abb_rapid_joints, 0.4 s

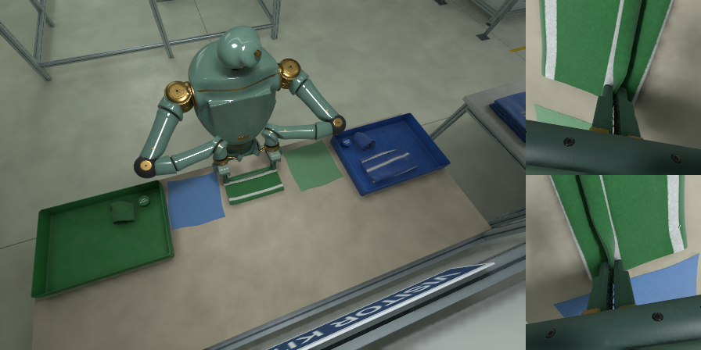R joints 82 43 -103 142 78 -109 49, 352 -151 37, 33 -1 -94, 94 -2 33, 4. L joints 83 31 -103 137 82 -113 54, 355 96 36, 34 0 -94, -94 3 -34, 4. Torso joints 276. Base. Camera 879 -190 1094, -42 19 -89, 33 94 4
T_ROB_R: MoveAbsJ [81.8,43.0,-103.4,142.0,77.5,-109.4,49.4], vmax, fine, tool0;
T_ROB_R: g_MoveTo 4.1;
T_ROB_L: MoveAbsJ [82.6,30.8,-103.1,136.6,82.0,-113.0,53.7], vmax, fine, tool0;
T_ROB_L: g_MoveTo 4.1;
Set_torso [276.3];
Set_base [0.0,0.0,0.0];

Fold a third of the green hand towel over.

T_ROB_R: MoveAbsJ [82.4,42.8,-103.0,141.8,80.3,-109.0,48.9], vmax, fine, tool0;
T_ROB_R: g_MoveTo 19.9;
T_ROB_L: MoveAbsJ [82.8,31.1,-102.6,136.7,84.0,-112.1,52.9], vmax, fine, tool0;
T_ROB_L: g_MoveTo 20.0;
Set_base [0.0,-0.1,0.0];
